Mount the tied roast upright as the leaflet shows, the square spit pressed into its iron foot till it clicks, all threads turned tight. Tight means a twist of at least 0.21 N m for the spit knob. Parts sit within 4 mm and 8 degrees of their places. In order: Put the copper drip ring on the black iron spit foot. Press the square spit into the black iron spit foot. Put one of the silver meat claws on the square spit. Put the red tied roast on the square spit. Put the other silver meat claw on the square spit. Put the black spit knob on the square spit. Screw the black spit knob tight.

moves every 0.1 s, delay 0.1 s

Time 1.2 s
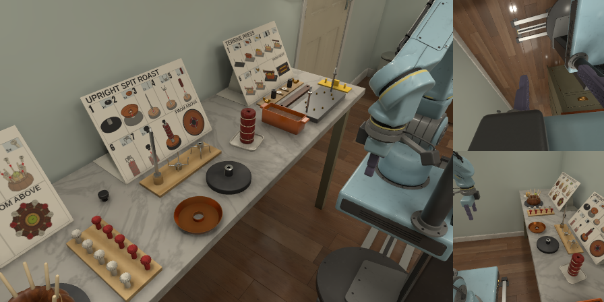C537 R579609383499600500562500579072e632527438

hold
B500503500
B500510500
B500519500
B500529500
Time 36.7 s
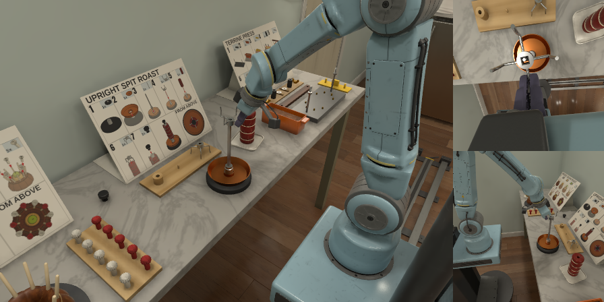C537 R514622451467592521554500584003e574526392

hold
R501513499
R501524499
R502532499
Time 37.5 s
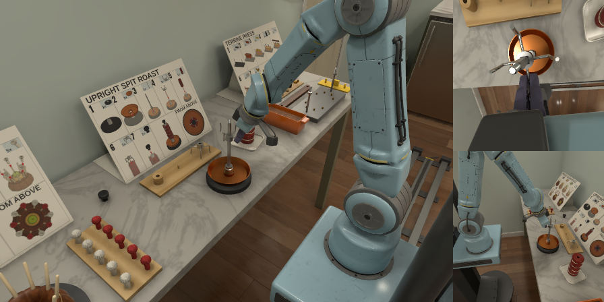C537 R514638452468593520554500584003e565529400

R502534499
R502534499
R502532499
R502526499
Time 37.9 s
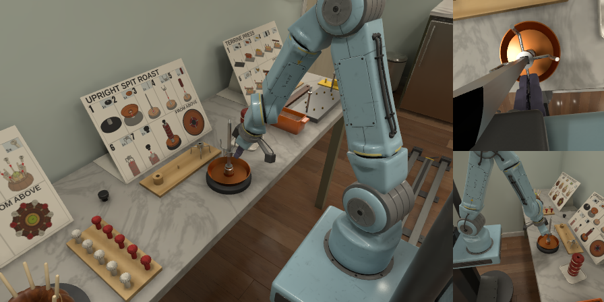C537 R514652451468593521554500584003e562534415

R502518499
R502510499
R502504499499500500510
R502501499499500500508
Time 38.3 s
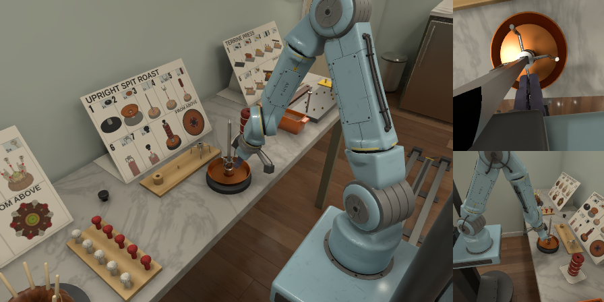C537 R514660452468592520554500584003e562539427

hold
hold
hold
hold
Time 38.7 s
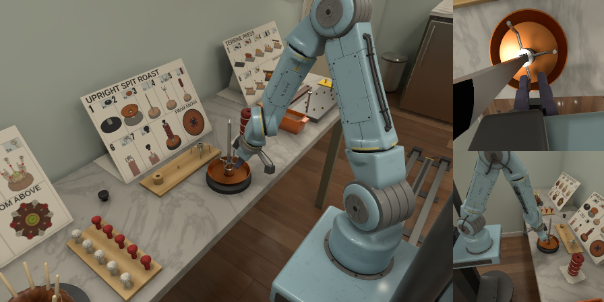C537 R514661451468593520554501584014e563539427

R503488496
R507476493500500499506
R507473498
R505476508499500498500
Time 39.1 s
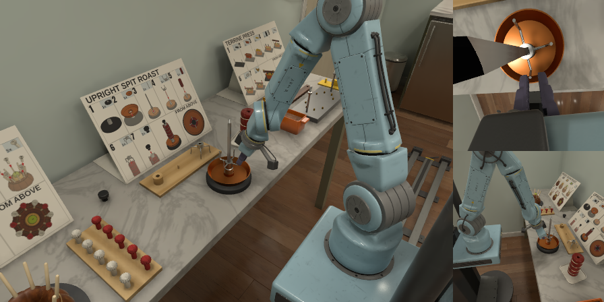C537 R516654449469593520554500584018e563535420

R505478513498500497500e497491473
R504476518498500496510
R505474532497501495500
R503473542495501493515
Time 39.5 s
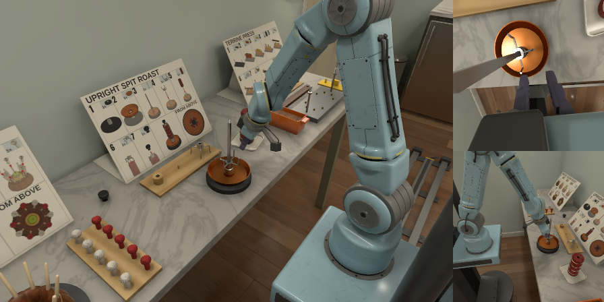C537 R518643457473595517554500584030e563531408

R503475546495500492500
R503479548495500492516
R503485550494501492500
R503491551494501491517
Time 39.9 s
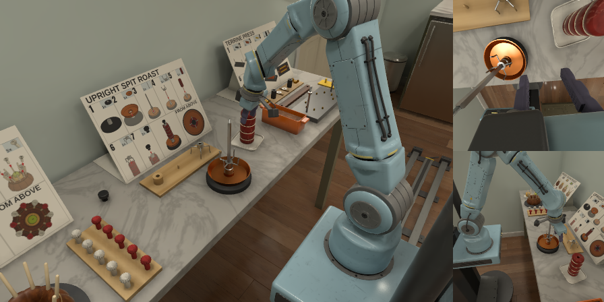C537 R520633477484598510555500584052e559534412

R503497552494501491500
R503505548495501492513
R502515539496501494500
R501520527497500496500
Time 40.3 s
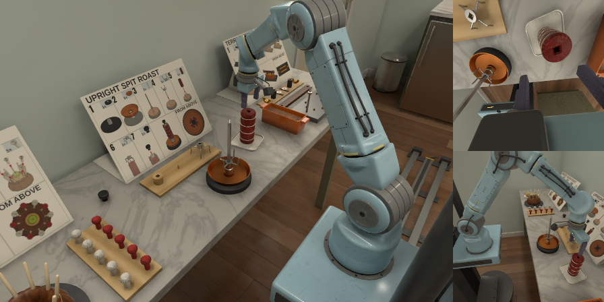C537 R521633498497600502556500583072e550544427

R501521514498500498500
R501516504
hold
hold
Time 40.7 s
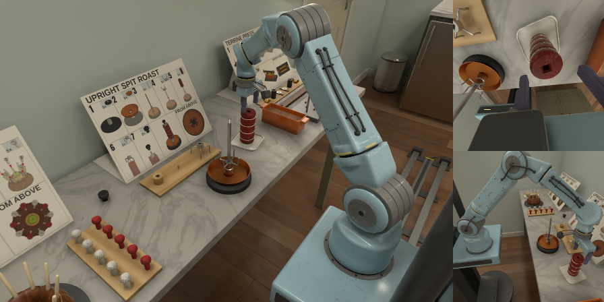C537 R521641504500600499556501583072e546552436

hold
hold
hold
R499507500501500500500
R499515500
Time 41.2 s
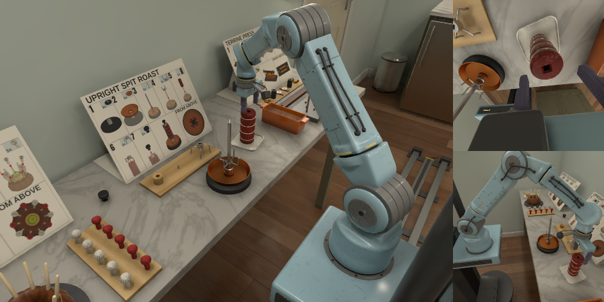C537 R521641504500600500556500583072e546552436

R500518500
R501518501
R501515501
R500512501
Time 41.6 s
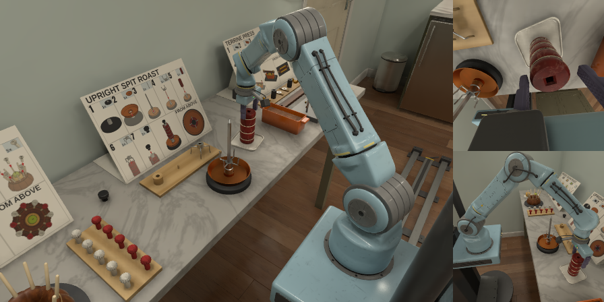C537 R521649504500600500556500583072e545554438

R501507501
hold
R501500501
R501500501500500500460
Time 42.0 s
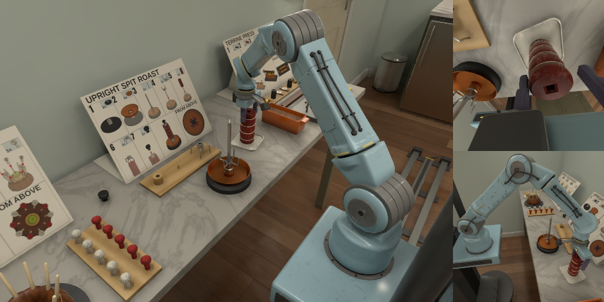C537 R522651504500600500556500583072e545556439

R500500500500500500460
R500500500500500500460
R500500500500500500460
R500500500500500500490
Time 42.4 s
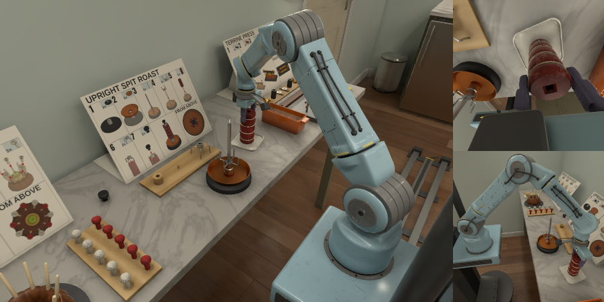C537 R522651504500600500556500583054e545556439

R500500500500500500490
R500500500500500500490
R500500500500500500490
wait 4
R500488500
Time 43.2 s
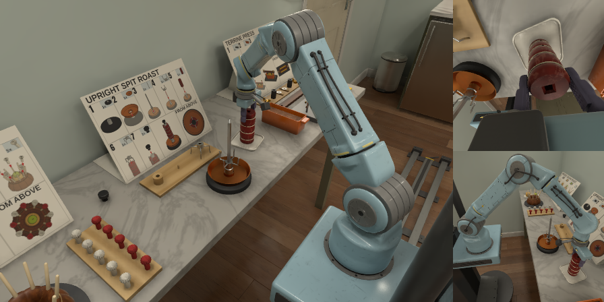C537 R522651504500600500556500583053e545556439

R500475499
R499462496
R497456491500501500500
R494452485
